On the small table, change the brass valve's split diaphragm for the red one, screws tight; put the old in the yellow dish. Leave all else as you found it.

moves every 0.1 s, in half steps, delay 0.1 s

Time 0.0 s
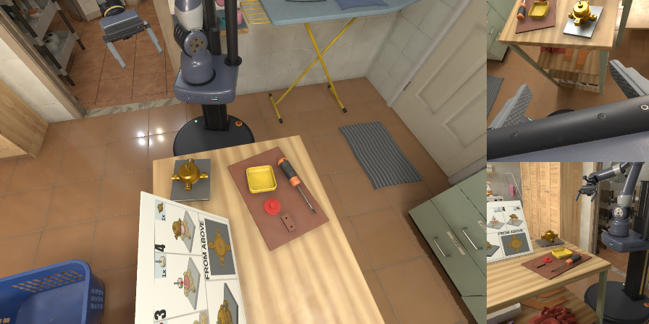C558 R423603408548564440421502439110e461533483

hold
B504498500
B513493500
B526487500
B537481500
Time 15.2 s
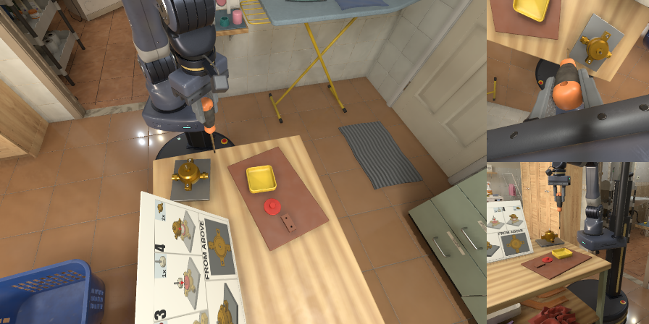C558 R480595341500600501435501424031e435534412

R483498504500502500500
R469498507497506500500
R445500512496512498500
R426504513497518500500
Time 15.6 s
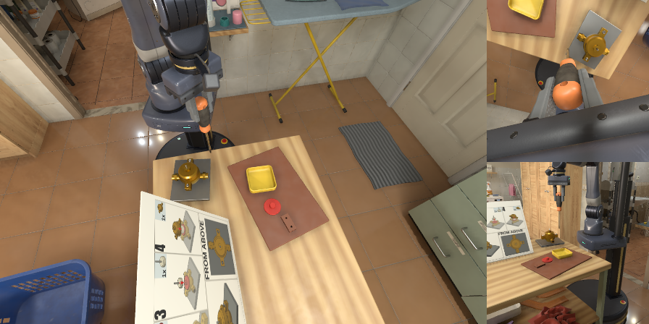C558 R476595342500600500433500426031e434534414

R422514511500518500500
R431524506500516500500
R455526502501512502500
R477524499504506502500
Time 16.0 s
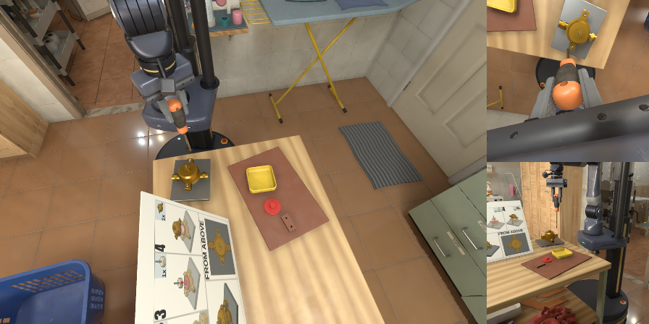C558 R460599344501600500424500435031e427532421

R492516499
hold
R498498501
hold
R498498501500496500500
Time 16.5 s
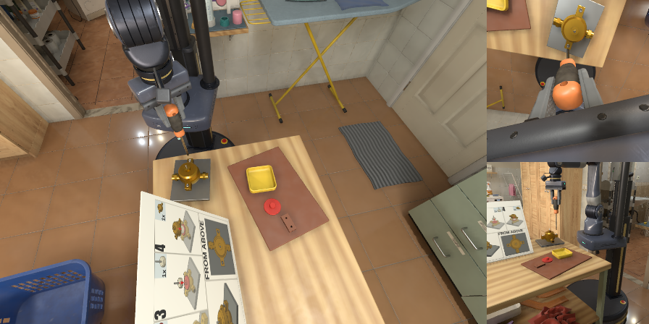C558 R459602344500600501423501437031e427532421

R498502501500478500500
R498506501500458500500
R498508501500438500500
R498508501500426500500
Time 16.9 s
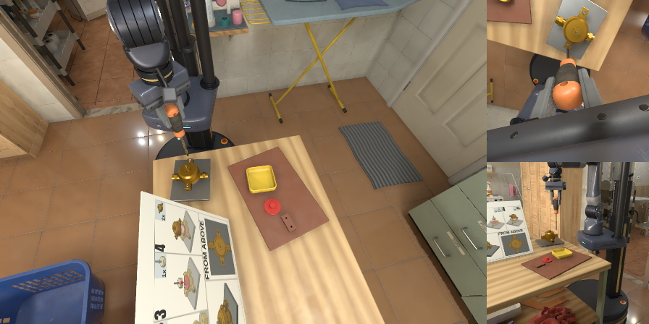C558 R459603344499600501434501425031e427532421

R497510500500422500500
R497512500499424498500
R498514501499450498500
R497516502500480500500
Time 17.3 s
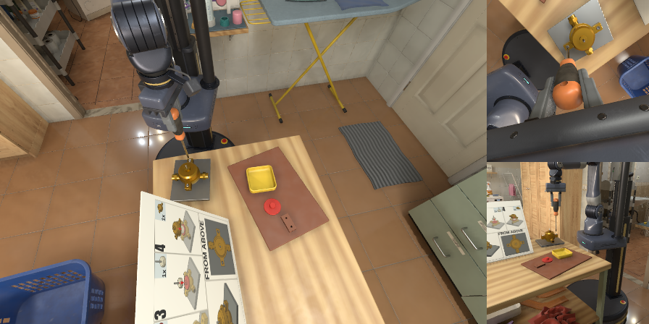C558 R459605344499600501480500402031e427532420

R498518501500494500500
R498520501500490500500
R498512501500450500500
R497508500500408500500
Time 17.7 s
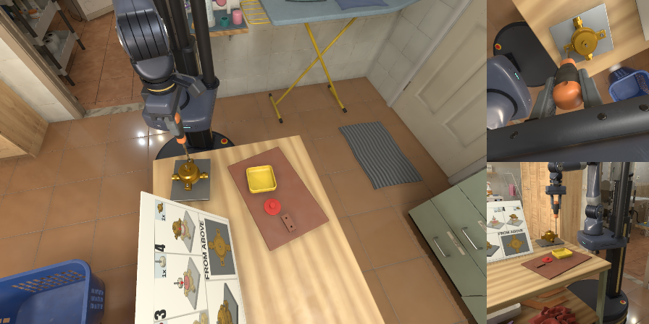C558 R459609344499600500499500400031e428532420

R497508500500388500500
R497508500500384500500
R497508500501382502500
R500508500501382502500
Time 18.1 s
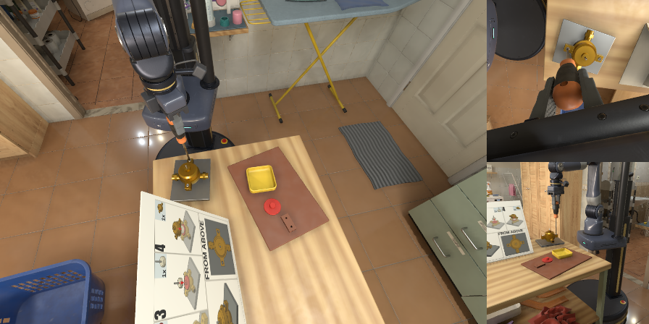C558 R459609344499600499561500421031e427532421

R498508501500382500500
R498508501500382500500
R497508500500384500500
R497508500500384500500
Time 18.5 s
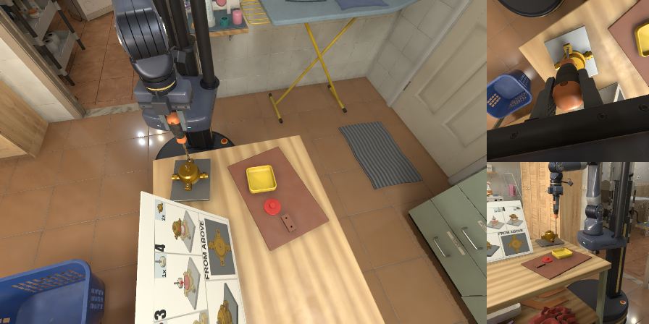C558 R459609344500600499600500498031e427532421

R497508500500384500500
R500508500500384500500
R500508500500384500500
R498508501500382500500
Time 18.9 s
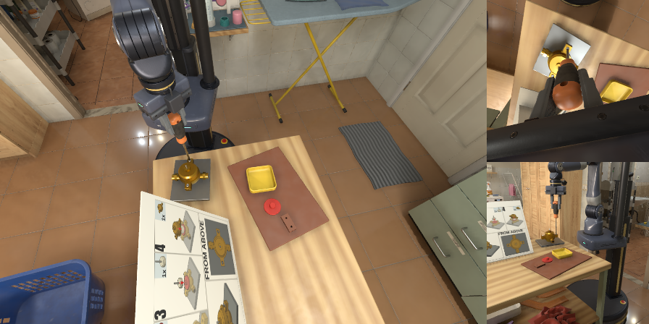C558 R459609344501600499556500583031e427532421

R498508501500382500500
R498508501500382500500
R498508501500382500500
R498508501500384500500
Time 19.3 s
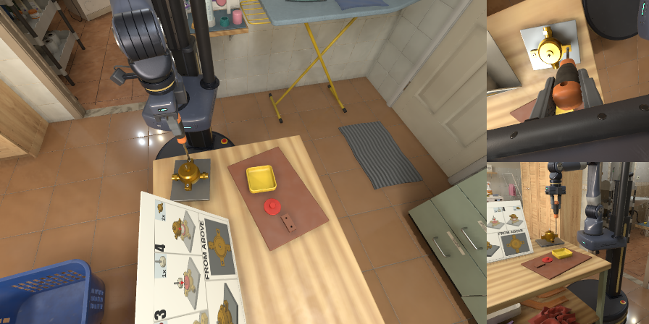C558 R459609344501600500481500598031e427532420

R498508501500384500500
R498508501500384500500
R497508500500382500500
R497508500500390500500
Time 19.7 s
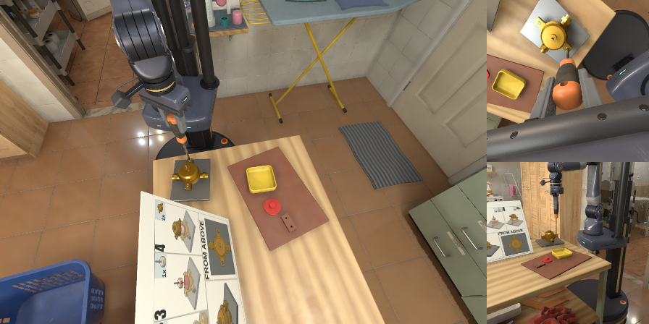C558 R459609344501600501407501538031e427532420

R498508501500432500500
R498508501500476500500
hold
hold
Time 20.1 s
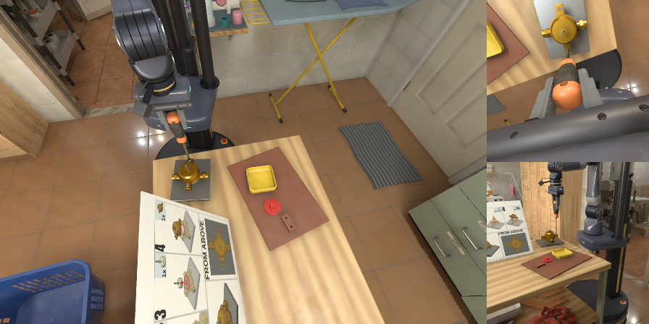C558 R459609344500600501401500486031e428532420

R500498500500506500500
R500490500501520502500
R497488500500558500500
R498494501500594500500
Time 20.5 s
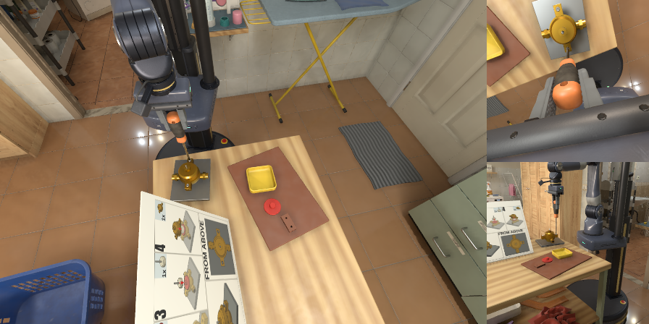C558 R459608344500600501401500489031e428532420

R498498501500610500500
R498500501500614500500
R498498501500614500500
R498498501501614502500
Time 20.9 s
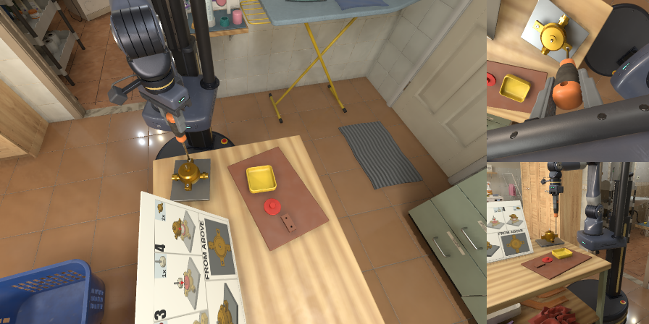C558 R459607344501600501424501565031e427532421

R500498500501614502500
R498500501498614501500
R498500501498614501500
R498498501500614500500
